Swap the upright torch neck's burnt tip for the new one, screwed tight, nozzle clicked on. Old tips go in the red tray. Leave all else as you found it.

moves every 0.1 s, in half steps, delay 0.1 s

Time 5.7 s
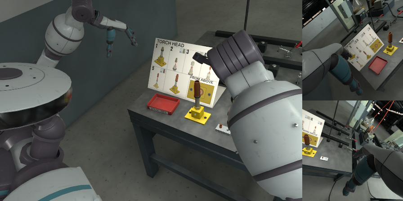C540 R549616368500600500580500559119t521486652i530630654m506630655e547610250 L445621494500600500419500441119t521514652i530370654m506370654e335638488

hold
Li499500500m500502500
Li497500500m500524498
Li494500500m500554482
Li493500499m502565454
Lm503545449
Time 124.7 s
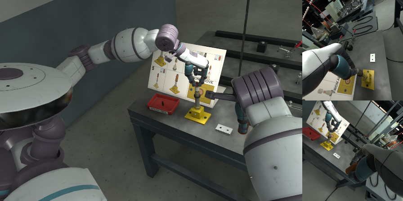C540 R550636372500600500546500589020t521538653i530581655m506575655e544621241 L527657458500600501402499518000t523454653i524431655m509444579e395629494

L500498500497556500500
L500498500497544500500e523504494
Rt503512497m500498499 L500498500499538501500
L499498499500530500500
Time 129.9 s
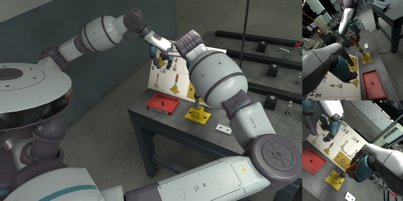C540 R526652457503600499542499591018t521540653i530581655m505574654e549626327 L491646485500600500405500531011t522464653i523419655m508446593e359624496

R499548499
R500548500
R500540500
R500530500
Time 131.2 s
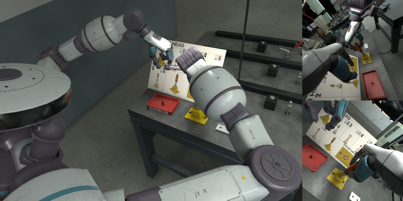C540 R526664457503600500542499591017t521540653i531580655m505574654e549632326 L491646485500600500405500531011t522464653i523419655m508446593e359624496

R499496501
R499492501
R499490501
hold
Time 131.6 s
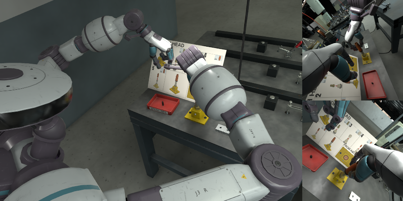C540 R526664457503600499542500591017t521539653i531580655m505574654e549632326 L491646485500600500405500531011t522464653i523419655m508446593e359624496

hold
R500496500
R500500500t503524492i498482495m501493497
Rt501508498i499494499m500498499
Rt500499500i501500500m500501500
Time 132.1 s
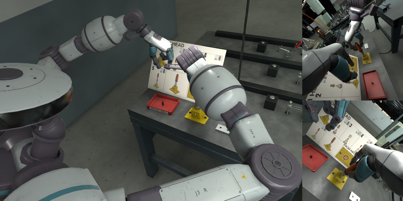C540 R527664457503600499542499591020t521538653i531581655m505575654e549632326 L491646485500600500405500531011t522464653i523419655m508446593e359624496

Ri501500500
Ri500500499m500501500
Rt500500499i500501500
Rt500498500i500503500m500503500
Rt500494500i499506500m500509500
Rt500492500i499506499m500512499
Rt500495500i499503499m500508500
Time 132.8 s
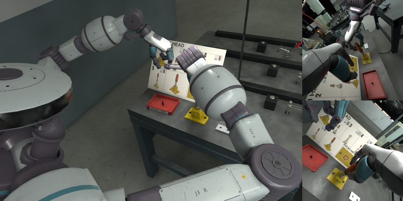C540 R526664457503600499542499591031t521533653i531587655m505582654e549632326 L491646485500600500405500531011t522464653i523419655m508446593e359624496

Ri499500499m500502500
Ri499498500
Rt501497500i499501500m500502500
R500492500t501494500i500505500m500506500
R499480501t500494500i500506500m500506500
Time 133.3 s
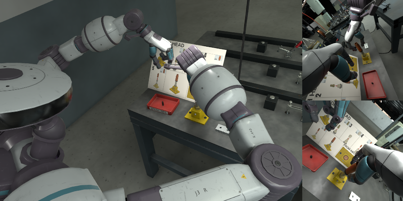C540 R526664457503600499542499591040t521528653i530588654m505588654e549631326 L491646485500600500405500531011t522464653i523419655m508446593e359624496

R499456501
R497436500
R499414496
R500406489
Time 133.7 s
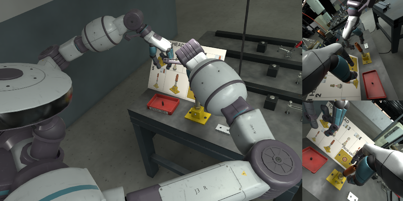C540 R526654457503600499542499591049t521523653i530593654m505593654e549625327 L491646485500600500405500531011t522464653i523419655m508446593e359624496

R509412464
R519432435
R527456409
R531472399
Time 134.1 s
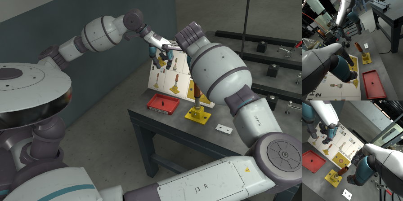C540 R528638448504600500542499591050t521523653i530593654m505593654e552618318 L491646485500600500405500531011t522464653i523419655m508446593e359624496

R531486396
R529488400
R527490409
R523490425
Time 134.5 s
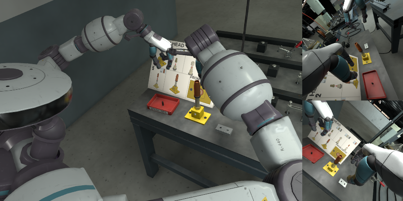C540 R534635428504600500542499591050t521523653i530593654m505593654e555618299 L491646485500600500405500531011t522464653i523419655m508446593e359624496

R516494446
R509498467
hold
R501500496
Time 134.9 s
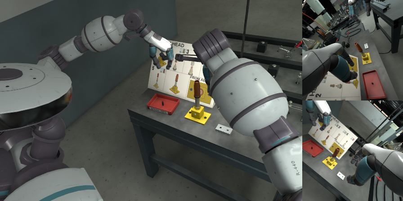C540 R537633418503600500542499591050t521523653i530593654m505593654e555619291 L491646485500600500405500531011t522464653i523419655m508446593e359624496

R500500500
hold
hold
hold
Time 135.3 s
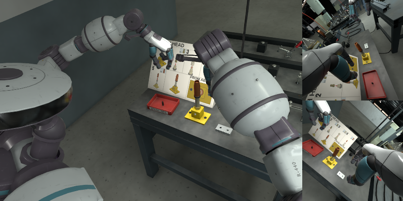C540 R537633418503600499542499591050t521523653i530593654m505593654e555619291 L491646485500600500405500531011t522464653i523419655m508446593e359624496

hold
hold
hold
hold
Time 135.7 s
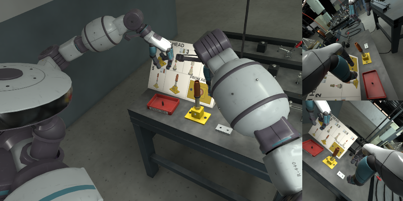C540 R537633418503600499542499591050t521523653i530593654m505593654e555619291 L491646485500600500405500531011t522464653i523419655m508446593e359624496

done
